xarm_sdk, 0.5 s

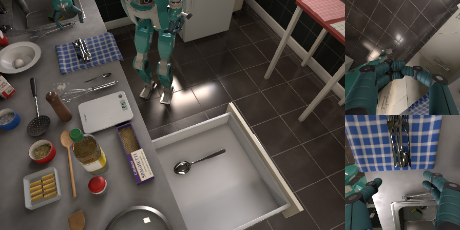R 449 -259 1039, -1 0 -100, 64 -77 -1, 88, tips 0 -54 146, 12 52 147, -12 52 147. L 353 277 1035, 0 1 -100, 97 -23 0, 0, tips 0 6 128, 12 -3 130, -12 -3 130. Base. Camera 1309 571 1832, -51 -17 -84, -31 95 0
right.set_servo_cartesian([449.5, -259.2, 1039.0, -179.5, 0.3, 39.9])
right.set_gripper_position(596)
right.move_thumb(0.0, -53.6, 145.8)
right.move_index(11.5, 52.0, 147.0)
right.move_middle(-11.5, 52.0, 147.0)
left.set_servo_cartesian([352.5, 277.0, 1035.4, 180.0, -0.5, 76.6])
left.set_gripper_position(0)
left.move_thumb(0.0, 6.1, 128.4)
left.move_index(11.5, -2.9, 130.1)
left.move_middle(-11.5, -2.9, 130.2)
base.move(0.0, 0.0, 0.0)

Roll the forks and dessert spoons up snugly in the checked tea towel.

right.set_servo_cartesian([517.0, -195.9, 1001.6, -179.6, -0.2, 38.9])
right.set_gripper_position(593)
right.move_thumb(0.0, -53.9, 145.7)
right.move_index(11.5, 52.2, 147.0)
right.move_middle(-11.5, 52.2, 147.0)
left.set_servo_cartesian([352.3, 277.1, 1035.5, 179.9, -0.4, 76.6])
left.move_thumb(0.0, 6.2, 129.0)
left.move_index(11.5, -2.2, 129.9)
left.move_middle(-11.5, -2.3, 130.0)
